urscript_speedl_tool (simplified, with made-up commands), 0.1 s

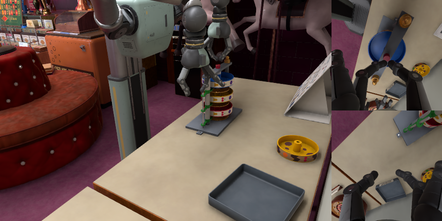R 81 339 866, -1 100 1, 91 1 41, 41, tips 0 -30 145, 23 102 129, 0 29 147, -23 98 133. L 205 298 1118, -1 100 -1, 96 1 -26, 0, tips 0 12 143, 23 -97 134, 0 -6 144, -23 -96 134. Base. Camera 1385, -3 43 90, 100 6 0

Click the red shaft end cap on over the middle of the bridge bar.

right: speedl(in_tool([0.006, -0.001, -0.004, 0.00, 0.00, 0.00]), a=5)
right: rq_move(172)
right: set_thumb([0.000, 0.000, 0.000])
right: set_index([0.000, 0.000, 0.000])
right: set_middle([0.000, 0.000, 0.000])
right: set_ring([0.000, 0.000, 0.000])
left: speedl(in_tool([-0.002, -0.005, -0.185, 0.00, 0.00, 0.00]), a=5)
left: rq_move(183)
left: set_thumb([0.000, 0.000, 0.000])
left: set_index([0.000, 0.000, 0.000])
left: set_middle([0.000, 0.000, 0.000])
left: set_ring([0.000, 0.000, 0.000])
set_base([0.000, 0.000, 0.00])
